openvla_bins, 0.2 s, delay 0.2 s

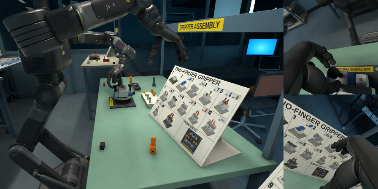R 90 -120 602, 0 94 35, 98 -7 19, 96, tips 15 -12 123, 21 106 124, 4 106 125, -13 107 122, -28 104 102. L -169 -58 1029, 0 93 36, 76 -24 61, 35, tips 15 -21 124, 23 -71 125, 6 -72 125, -10 -40 65, -22 -39 58. Base. Camera 429, 0 -94 -35

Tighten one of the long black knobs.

128 128 128 128 128 128 255 128 128 128 128 128 128 128 128 128 128 128 128 128 128 128 128 128 127 128 112 123 46 128 119 128 127 137 128 129 138 128 128 128 128 128 128 128 128 128 128
